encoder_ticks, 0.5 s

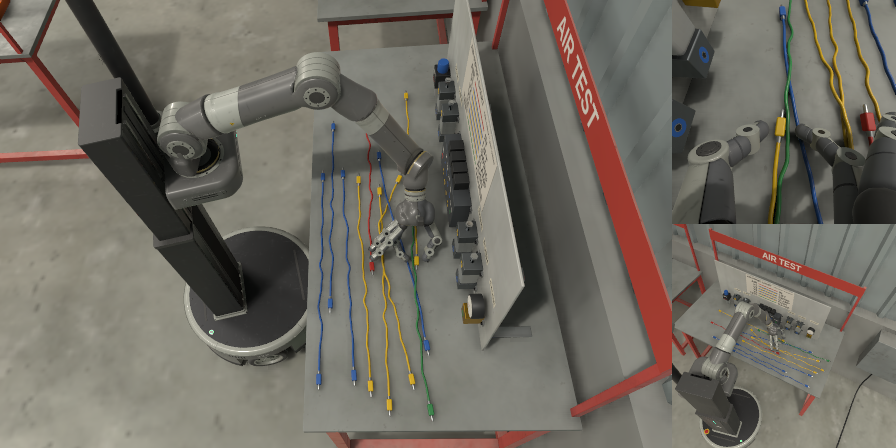R joints 12 63 -2 86 138 -57 61, 600 -313 24, -15 -64 -76, -98 21 1, 35, tips 0 -33 176, 30 123 159, 0 25 177, -30 126 156. Torso joints 871. Base. Camera 343 -923 1368, 3 50 -87, 97 -21 -8
2185,2761,2029,3030,3614,1400,2737,35,0,-33,176,30,123,159,0,25,177,-30,126,156,871,0,0,2048

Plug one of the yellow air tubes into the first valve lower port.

2183,2744,2027,3045,3611,1404,2743,34,0,-29,176,30,125,157,0,27,178,-30,125,157,871,0,0,2048
